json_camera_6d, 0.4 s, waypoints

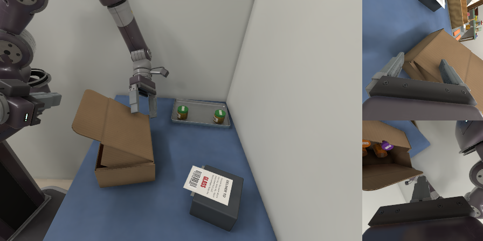R -307 -51 446, 19 -22 96, -89 -45 7, 0. L -128 -29 653, 10 97 -21, -45 -14 -88, 91. Base. Camera 497, 8 -78 -62
{"right": {"position": [-0.307, -0.051, 0.446], "rotation": [-0.420, 0.864, 0.278, -0.888, -0.454, 0.070], "gripper": 0.000}, "left": {"position": [-0.128, -0.029, 0.653], "rotation": [0.888, -0.180, -0.423, -0.449, -0.142, -0.882], "gripper": 0.091}, "base": [0.000, 0.000, 0.000]}

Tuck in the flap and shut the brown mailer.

{"right": {"position": [-0.297, -0.081, 0.501], "rotation": [-0.665, 0.658, 0.353, -0.694, -0.719, 0.035], "gripper": 0.000}, "left": {"position": [-0.115, 0.003, 0.618], "rotation": [0.873, -0.183, -0.453, -0.479, -0.142, -0.866], "gripper": 0.091}, "base": [0.000, 0.000, 0.000]}
